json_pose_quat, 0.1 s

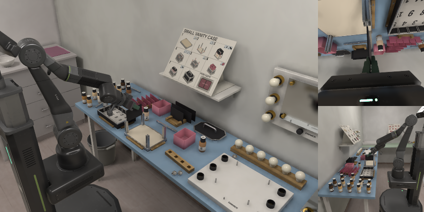R 420 -101 149, 77 -1 -64, 2 100 0, 2. Base. Camera -386 -1127 908, 60 63 -50, 73 -69 0
{"arm": {"position": [0.420, -0.101, 0.149], "rotation": [0.424, 0.009, 0.906, -0.001], "gripper": 0.002}, "base": [0.000, 0.000, 0.000]}

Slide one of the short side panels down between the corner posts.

{"arm": {"position": [0.423, -0.100, 0.145], "rotation": [0.415, 0.008, 0.910, -0.003], "gripper": 0.000}}
